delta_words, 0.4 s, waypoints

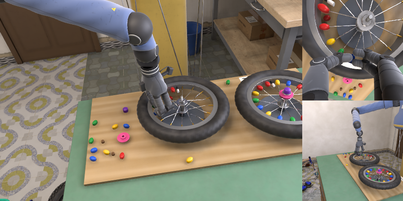R -49 699 720, 6 100 2, 51 -2 -86, 0, tips 0 -12 159, 15 9 160, -15 9 160. Camera 789, -8 67 74, 99 11 0

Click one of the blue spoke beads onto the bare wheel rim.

R down 6t500506497i500495498m500495498
